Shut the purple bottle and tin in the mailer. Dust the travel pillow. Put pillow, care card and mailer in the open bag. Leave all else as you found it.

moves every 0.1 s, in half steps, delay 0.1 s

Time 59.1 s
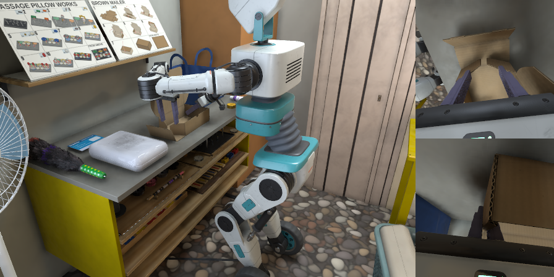C525 R465650666430560538452500412009e564588691 L449639605507599513413500548070e446573522

R499530494507500514500
R501536493507502514500
R503540492507502514500e498534488
hold
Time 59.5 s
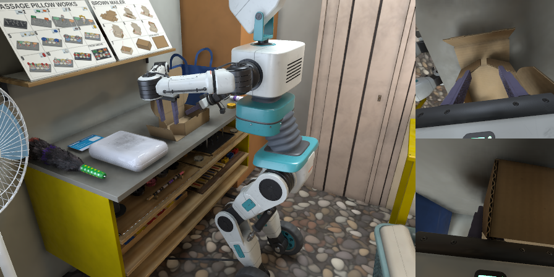C525 R465649667425553541452500412010e565591691 L449639605507599513412500548070e446573522

hold
hold
R504538491503500505500 L503476496497498499500
R504534491502500504500 L499436494499494498488
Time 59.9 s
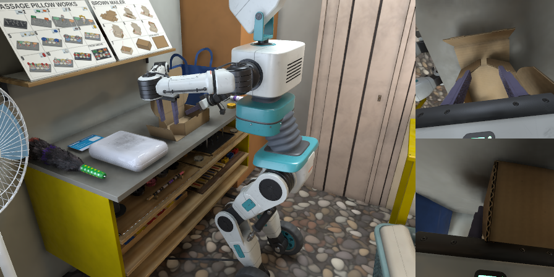C525 R465649667425552541452500412009e564591691 L449639605507599513412500548070e446573522

R505530493500502500500 L489432492502484495500
R504526491497502499500 L484462486502472490477
R506522490495502496500 L482484482501468488500e500490478
R506520490 L482494482500466487489e501492475
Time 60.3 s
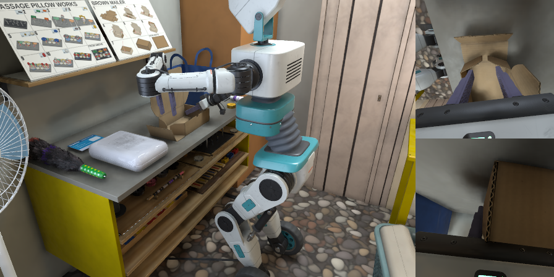C525 R465649666425552541452500412009e564591691 L447628603509599514407503537047e446569519

R505518493497500495500 L482498482502466486500
L482498482502466487489
L482498482502466487500
L483498484501468488489
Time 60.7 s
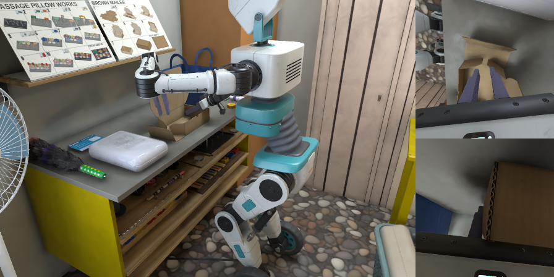C525 R465649666426552542451501413009e564591691 L444626599515597518402513512025e446568513

L485500483501468488500
L482500482502466490495
L483500484503466494500
L482502487503466496500
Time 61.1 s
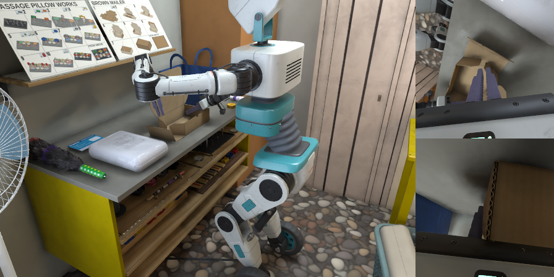C525 R465649666426552542451501413009e564591691 L440626595518596524403521487008e447569507

L482506487503466501500
L483506489505466504500
L483506489504466507500
L480506488504466507503e509496470
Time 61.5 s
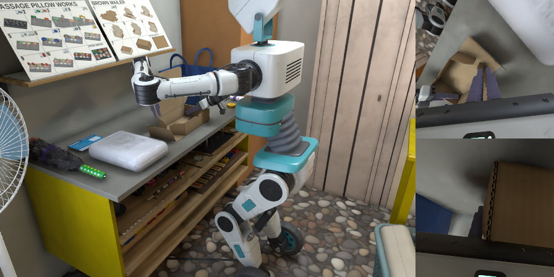C525 R465649666426552542452501413009e564591691 L436626592510595530410522463008e448570499

L480508488503464505503e509494470
L482508487503464505503
L483506489504466507497
L482506487505466506500
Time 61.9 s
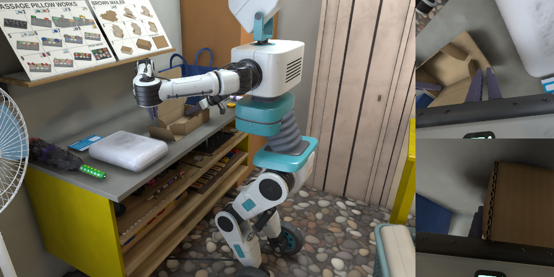C525 R465649666426552542452501413009e564591690 L432628589497594534422519440011e450569493

L482508487505466504500
L481508485503466505500
L481514485502466508495
L480526483501468511500
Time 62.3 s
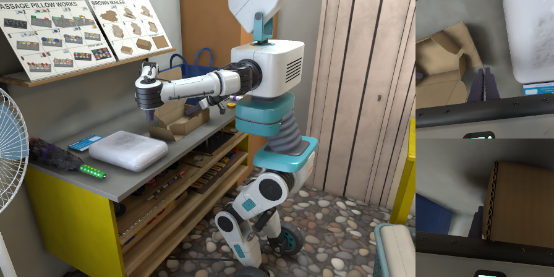C525 R465649666426553542452501413009e564591690 L428629586484593534439518423005e452570489

L480556483497478515500
L483580484492490515500e498522510
L489558492494496510500
hold
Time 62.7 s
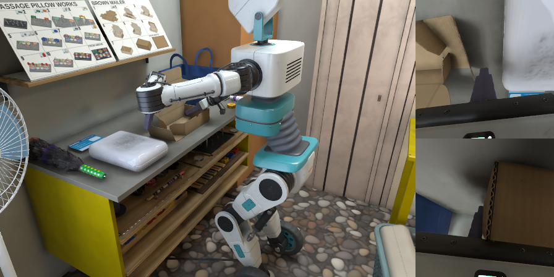C525 R465650666426553542452501413009e564591690 L424640582469591528451510413000e452573489

L500502500
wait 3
L498502501
hold
hold
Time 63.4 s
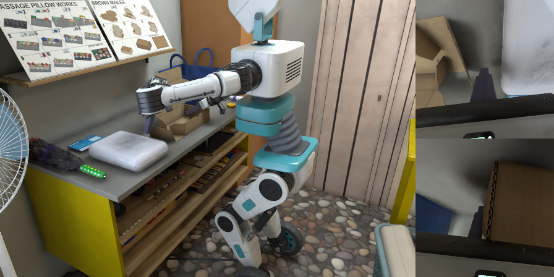C525 R465650666426553542452501413009e564591690 L424643582467590527452509413000e452574489

hold
L505540513498502501500
L514574527496502502500
L522560543
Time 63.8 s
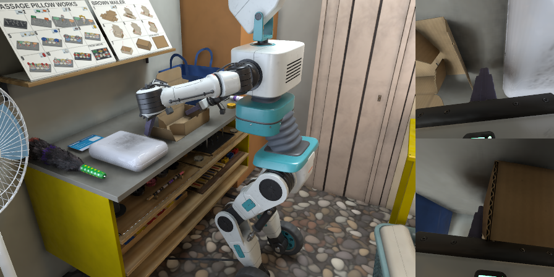C525 R465650666426553542452501413009e564591690 L424649584467591527451508413000e452576491

L527526551
L524508546e488508547
L518500534e491498534
L510490520502500499500
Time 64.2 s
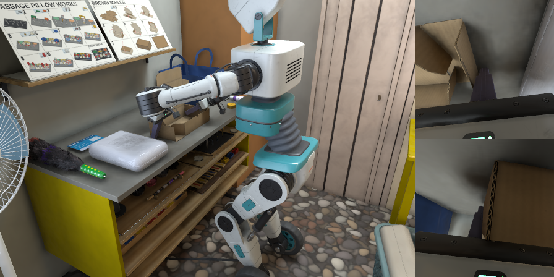C525 R465650666426553542452501413009e564591690 L430654593466590526451507413000e449581501

L506480511505500497500
L507470514511500494500
L509464518516502492500
L513458525523502488500
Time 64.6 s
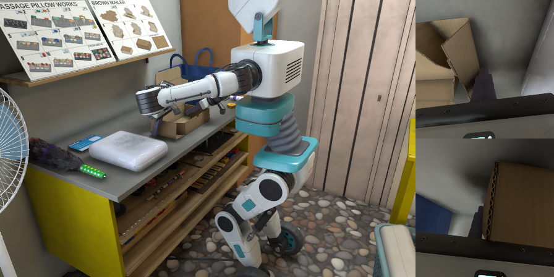C525 R465650666426553541452500412009e564591691 L430650595468590529453511413000e449579501

L518456535530502484500
L526460545534502482500
L534462557538504482500
L538468564538506482500
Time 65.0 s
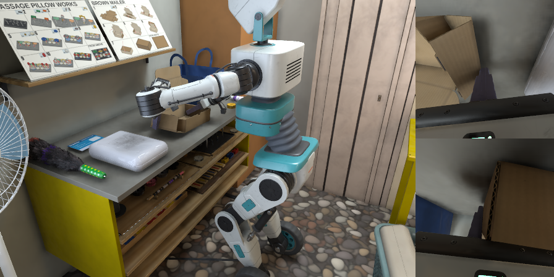C525 R466650668425553540452497412010e567590692 L431643598476587544456530415000e451578495

L547472573536506483500
L548480565528508488500
L543486552520510490521
L530492527521510489500
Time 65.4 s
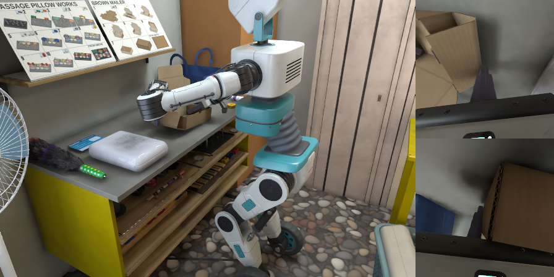C525 R468650671425553539452497412011e570589693 L432641602480582554460543419000e452580491

L515498503525510487540
L502502483526508489540
R490516472 L491502471524506490540
R492516477505502493500 L491502469521506489540
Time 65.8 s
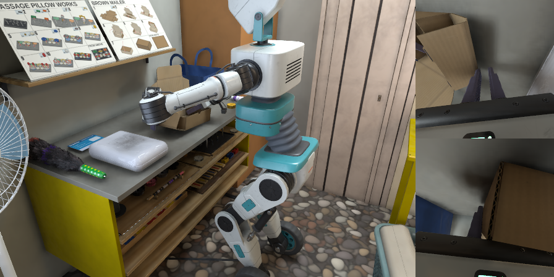C525 R466650668424553538453496412011e568590692 L430642596485577562460553425029e456580483

L491502473520504490524
L507500510516502492500e506498490
L527498547513502495500
L530500559507502496500
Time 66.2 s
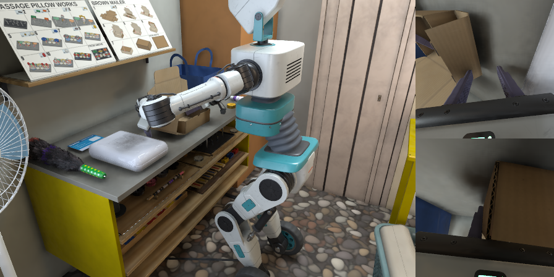C525 R465650666426554540452499412009e565591691 L430643594491570571463564433062e460579476

L529498557504500498493
L526490550498500501500
L523484544491500505489
L530480550488502506500
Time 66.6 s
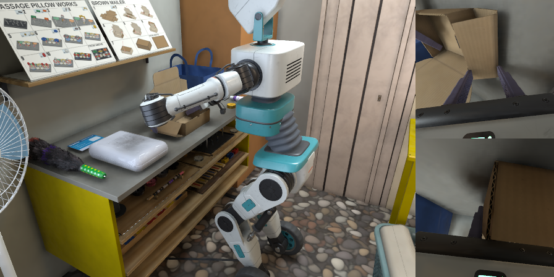C525 R466650666427554541451501413009e564591691 L435641604491570571463564432061e456582483

L527486547482500509500
L522488543478500514500
L515490537474498520500e471484578
L507500526475496522500
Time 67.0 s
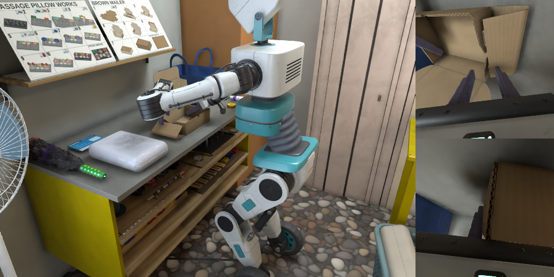C525 R466650666427554541451501413009e564591691 L441638613483578560457549424051e451582496

L498508517475496522500
L495516512476496524500
L494518510477496525500
L493524508477498525500
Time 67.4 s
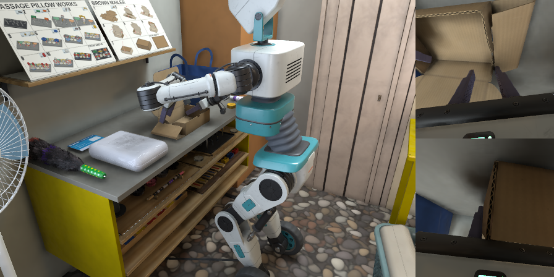C525 R466650666427554541451501413009e564591691 L441640617467583544453525416051e447579512

L492530506481498528500
L489536501486498530500
L487540493493498531500
L485538485503498528500e505522506
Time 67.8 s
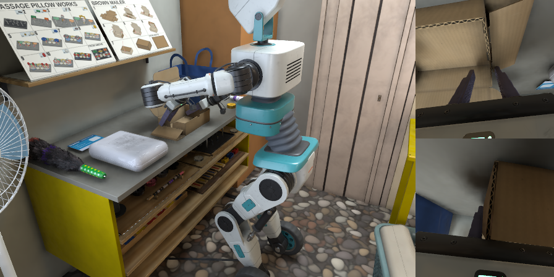C525 R466650666427554541451501413009e564591691 L439646618448579533451504413051e447581526

L487532480508500523500e504522487
L492520484505500513500
hold
hold
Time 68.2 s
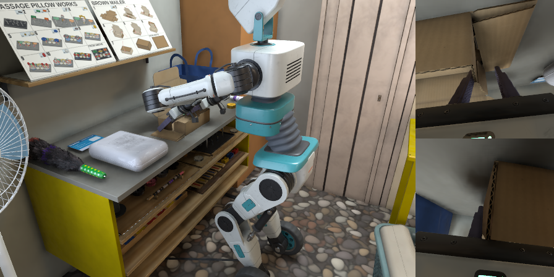C525 R466650666427554541451501413009e564591691 L437651615436569535451500413051e448586525

L499504498501500497460
L497504499501500497460
L498504501499500498460
L501504502499500498460
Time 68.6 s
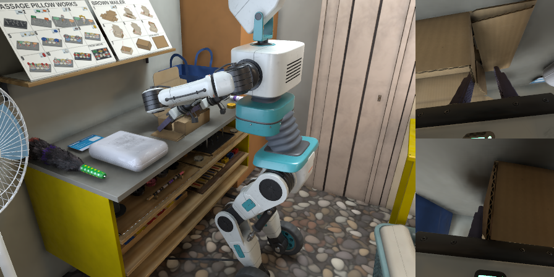C525 R466650666427554541451500413009e564591691 L437651614437569535451500413036e448586525

L500504500499500498474
hold
hold
hold
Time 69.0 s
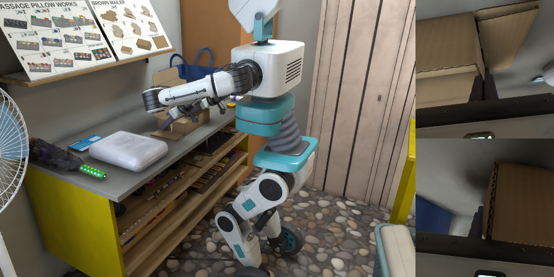C525 R465650666427554541451500413009e564591690 L437651614437569535452500412002e449586525

L499504503501502502500
L501504502506502511500
L501502502510502520500
L501504502510502520500
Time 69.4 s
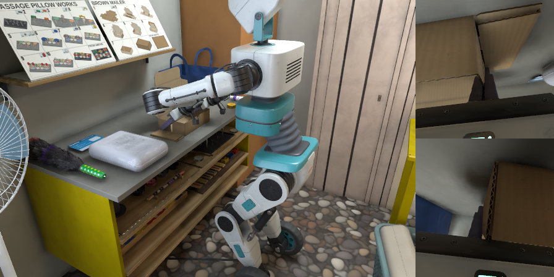C525 R465650666427554541451500413009e564591690 L437651614433565537452500412002e449587525

L499510503512502519500
L501516502511502517500
L503524501508502516500
L504530500507502514500
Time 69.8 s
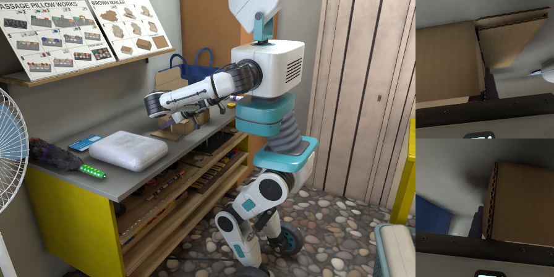C525 R465650666427554541451500413009e564591690 L436650614427556540452500412003e450591525

L506534499506502512500e509524509
L508534498505500509500
hold
hold
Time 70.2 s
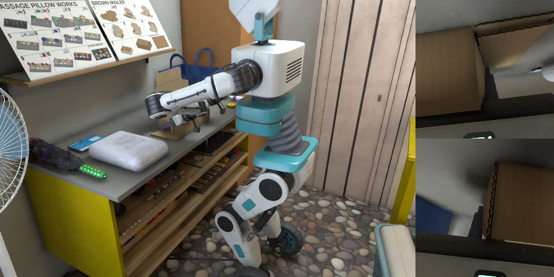C525 R465650666427554541451500413009e564591690 L436650615425551542452500413003e450592525

L510524497502500504510
L510512497501500502513
L510502497499500498500
L510490497497500495500
L510472497492500484500
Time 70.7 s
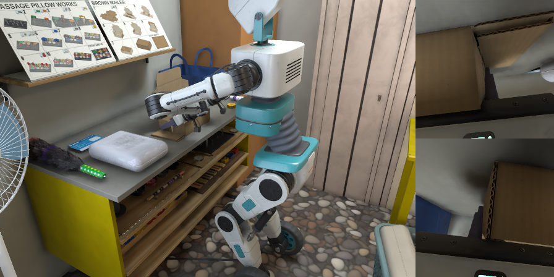C525 R465650665426555540452500412009e564591691 L437650614425552541452500412011e450592526

L506456495487500475506
L511454494484502470500e486446489
L512458494483504471505e486444489
L510468493484514474500e491452478
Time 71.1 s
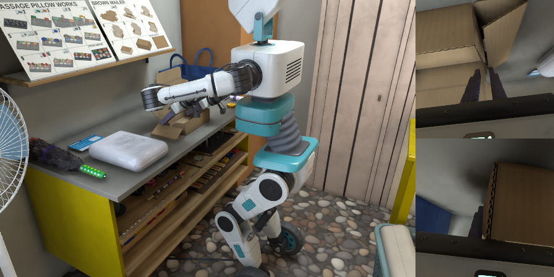C525 R465650665427554541452500412009e564591691 L439641613437569535451500413027e448584524

L510478493486522478504
L509486491488528481500
L507490492489530483505
L506490490490530485500
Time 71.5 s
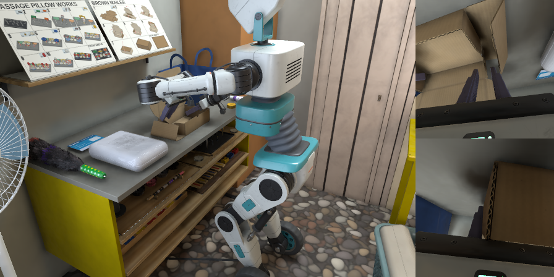C525 R465650665426554541452500413009e564591691 L442636611455581537437500423036e446575517

L506490490490530485505
L506488490490530485500
L508490489487530484504
L507490487487530484500
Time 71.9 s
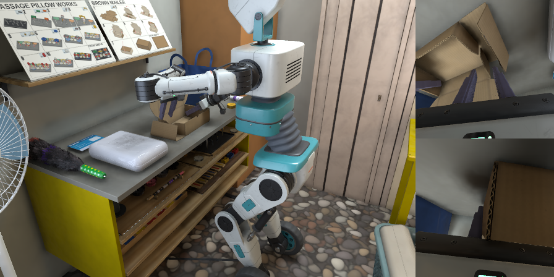C525 R465650665426554541452500413009e564591690 L443633608473588538421502439045e446571510

L508488489490530485505
L507488487490530485500
L507488487490530485505
L507488487490530485500e498486505
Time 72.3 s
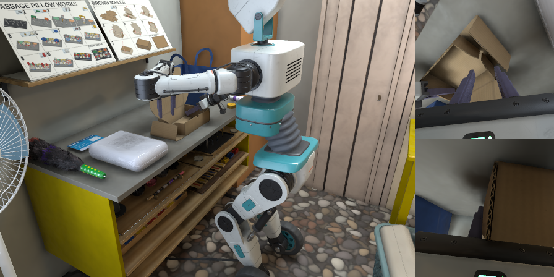C525 R465650665427554541452500413009e564591690 L445630606492593535410508458055e447568507

L507490487488532486505
L505494488489532492500
L503498492493532499506
L502502495494534505500
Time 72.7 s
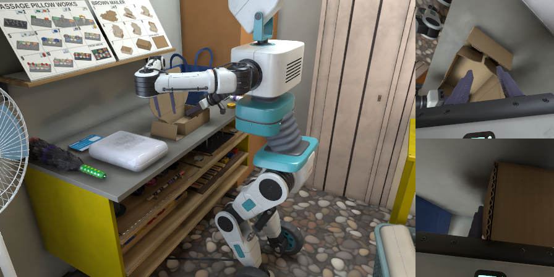C525 R465650665427554541452500413009e564591690 L446628603507596527403513480066e446566509

L498506496495534512506
L497506499498532513500
L499506498498532513506
L499508498498532513500
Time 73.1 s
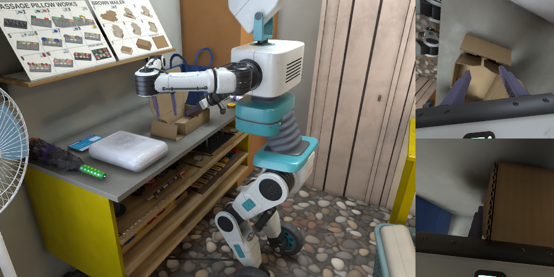C525 R465650665426554541452500413009e564591690 L446629602506597523400505505078e446566511

L497508499498532513506
L497508499498532513500
L497506499498532513506
L497506499496532513500e500490504
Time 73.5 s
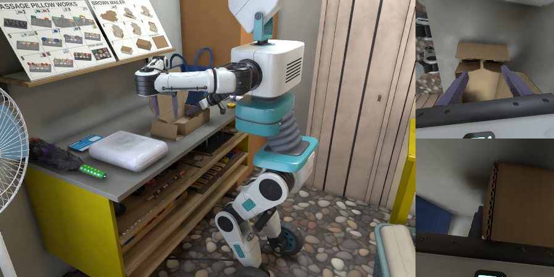C525 R465650665427554541452500413009e564591690 L446630602502598520405496530090e446566513

L497506499498530513500
L498504501499520507500
hold
hold
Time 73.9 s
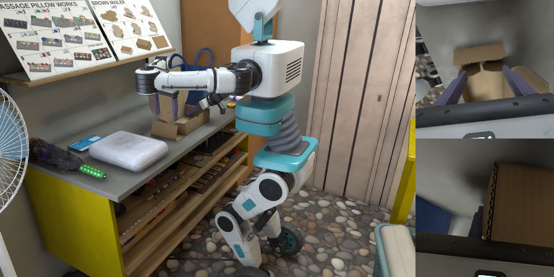C525 R465650665427554541452500413009e564591690 L446631601498598519412489547090e446565513

L495498494499484494483
L490496489500470487467
L488496486501468484500
L488496486501468484460
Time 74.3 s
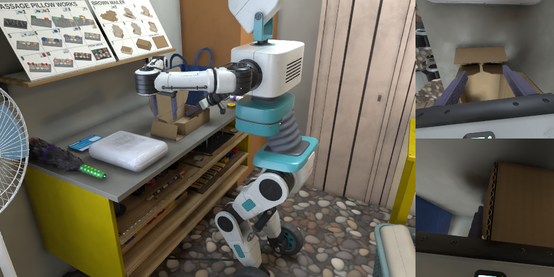C525 R465650665427555541452500413009e564591690 L444631600502598519406495534090e446565512

L489494488501466484460
L489496488501466484462
L488496486501468484500
L487494489501468484486
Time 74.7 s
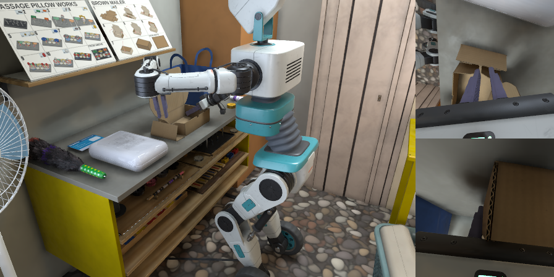C525 R465650665427555540452500412009e564591690 L442629597509597521401507509022e446566509

L487494489501468484500
L487496489500466487494e502496483
L486500489502466490500e503496480
L486502489503466496500e507498474
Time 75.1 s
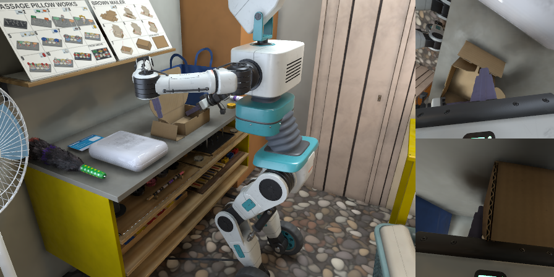C525 R465650665427555541452500413009e564591690 L439628594514596524403518484000e447567505

L484504490503464501500
L482504491505464504500
L484508490505464506500
L483508489505464506500
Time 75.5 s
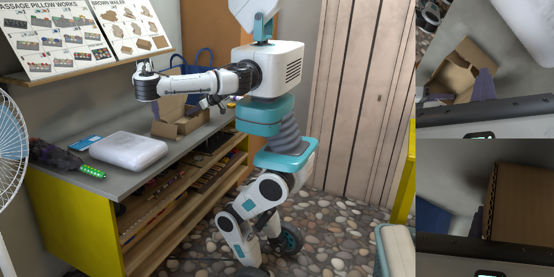C525 R465650665427555540452500413009e564591691 L436629592505595530411518459000e448567499

L481506490505466504500
L481506490503466505500
L483508489504464507500
L483508489505464506500
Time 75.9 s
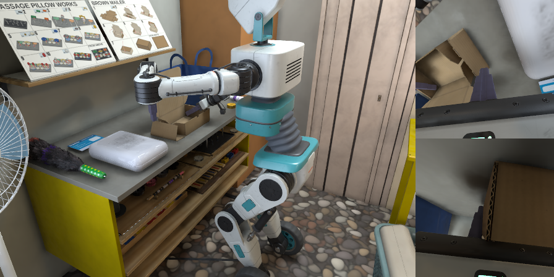C525 R465650665427555540452500413009e564591691 L432630589492594533424516437000e450567494

L483506489505464504500
L482510487503464505500e503494489
L482524487502466508500e503502496
L483542489501472511500e500516504
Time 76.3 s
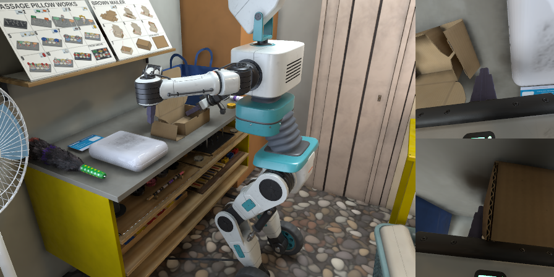C525 R465650665427555540452500413009e564591690 L428632586479592532444515419000e451567491

L489572497498484513500e496526513
L495590507494494514500e491534527
L508582525494498510500e487532540
L521560541
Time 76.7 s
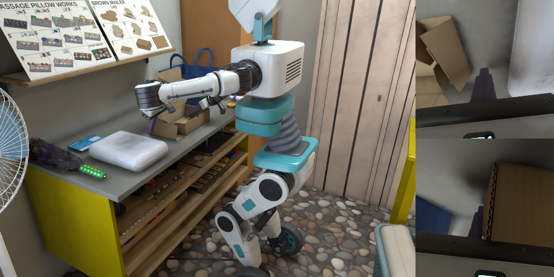C525 R465650665427555540452500413009e564591690 L426648587467591527452508413000e450573494

L521532541
L517508532
L508490520
L506480511505500497500
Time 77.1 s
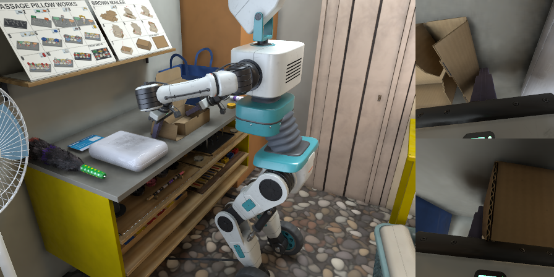C525 R466650666427555541451500413009e564591690 L430654594466590526452507413000e448577503

L506470512511502494500
L508464516516502492500
L512460523523500488500
L517460527528500485500
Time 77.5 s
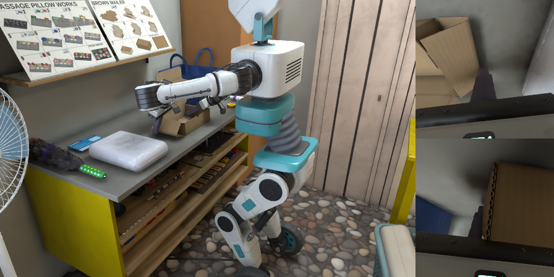C525 R466650666427555541451500413009e564591691 L431647596470589533453516413000e448575500

L520466535532502483500
L521470541533502481500
L523478544529502483500
L521486541525500487500
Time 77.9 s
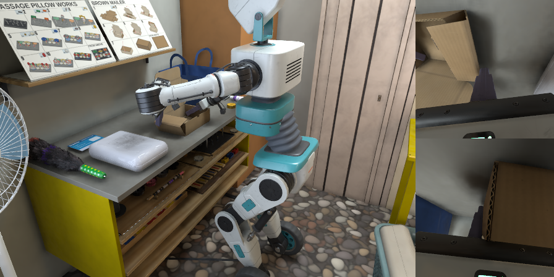C525 R466651666427555541451500413009e564591691 L435640603481583552456541420000e450576494

L514494527516500492500e502502495
hold
hold
L500500500
